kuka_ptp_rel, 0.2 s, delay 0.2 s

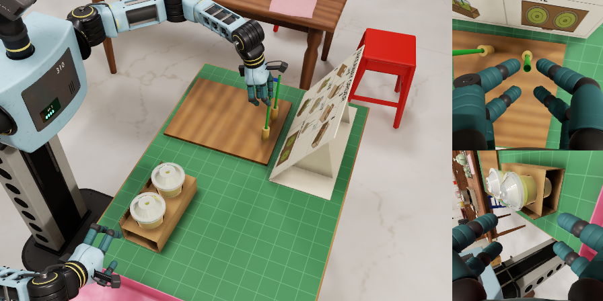R joints 19 54 1 95 -68 101 -70, 436 -283 177, -1 82 -57, 2 -57 -82, 59, tips 19 -38 120, 19 38 120, -19 38 120, -19 -38 120. L joints 94 51 -85 81 -99 86 -52, 601 311 188, 27 4 -96, 14 -99 0, 16, tips 19 17 131, 19 -16 130, -19 -16 130, -19 15 130. Torso joints 653. Base. Camera 853 -655 1125, -23 60 -77, 93 38 2

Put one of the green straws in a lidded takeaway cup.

L: GRIP(13.3)
L: SET_thumb({thumb_x 0.0, thumb_y -5.3, thumb_z -0.4})
L: SET_index({index_x 0.0, index_y 5.0, index_z -0.4})
L: SET_middle({middle_x 0.0, middle_y 4.2, middle_z -0.4})
L: SET_ring({ring_x 0.0, ring_y -5.8, ring_z -0.2})
